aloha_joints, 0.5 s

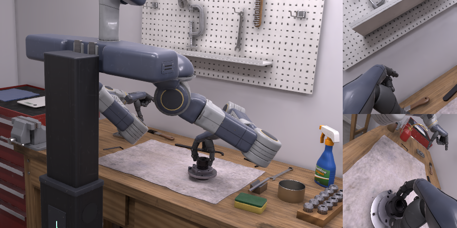R joints 55 62 -91 98 87 -65 -43, 432 -114 75, -1 -1 -100, 17 99 -1, 54, tips 15 12 124, 24 81 125, 6 81 125, -9 40 66, -22 39 60. L joints -24 46 80 94 27 -79 -70, 601 299 162, 58 -22 -78, -79 10 -61, 69, tips 15 10 123, 15 -104 124, 6 -43 75, -10 -41 67, -21 -39 59. Torso joints 678. Base. Camera -932 -956 677, 78 57 -26, 60 -80 4
[-0.417, 0.803, 1.394, 1.643, 0.463, -1.387, -1.215, 0.71, 0.015, 0.010, 0.123, 0.015, -0.104, 0.124, 0.006, -0.043, 0.075, -0.010, -0.041, 0.067, -0.021, -0.039, 0.059, 0.957, 1.090, -1.582, 1.703, 1.510, -1.136, -0.749, 0.56, 0.015, 0.012, 0.124, 0.024, 0.081, 0.125, 0.006, 0.081, 0.125, -0.009, 0.040, 0.066, -0.022, 0.039, 0.060, 0.678, 0.000, 0.000, 0.000]

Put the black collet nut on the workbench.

[-0.416, 0.804, 1.394, 1.641, 0.463, -1.385, -1.216, 0.72, 0.015, 0.010, 0.123, 0.015, -0.104, 0.125, 0.006, -0.043, 0.074, -0.010, -0.041, 0.067, -0.021, -0.039, 0.059, 1.033, 0.826, -1.651, 2.035, 0.537, -1.272, 0.536, 0.55, 0.016, 0.012, 0.124, 0.024, 0.080, 0.125, 0.006, 0.080, 0.125, -0.009, 0.041, 0.066, -0.021, 0.039, 0.059, 0.678, 0.000, 0.000, 0.000]
